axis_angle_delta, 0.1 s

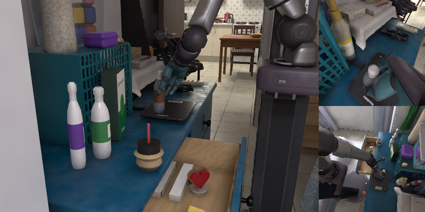R 140 -434 947, 27 -41 -87, -95 -29 -15, 31, tips 14 23 124, 22 68 126, 4 70 126, -12 62 121, -28 64 109. Camera 1136 -111 1225, -91 -29 -31, -31 95 0

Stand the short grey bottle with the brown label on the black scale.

position: 0.0 0.0 0.0; gripper: 1.6; thumb: 0.1 1.1 -0.2; index: -0.1 -0.7 -0.1; middle: 0.0 -0.5 -0.1; ring: 0.0 0.0 0.0; little: 0.0 0.1 0.0
